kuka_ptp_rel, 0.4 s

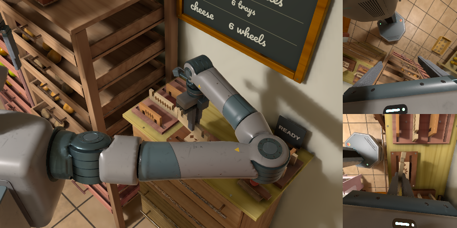R joints 67 87 -61 127 -87 94 -4, 408 -474 133, 2 2 -100, 70 -72 0, 11. L joints -30 147 76 125 143 -82 81, 341 118 408, 0 0 -100, 0 100 0, 128. Torso joints 777. Base. Camera -457 -509 1128, 67 9 -74, 13 -99 0

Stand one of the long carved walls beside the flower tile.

R: PTP_REL {A1 -3.80, A2 1.17, A3 -2.55, A4 0.94, A5 -3.54, A6 -5.41, A7 -3.55}
R: GRIP(0.0)
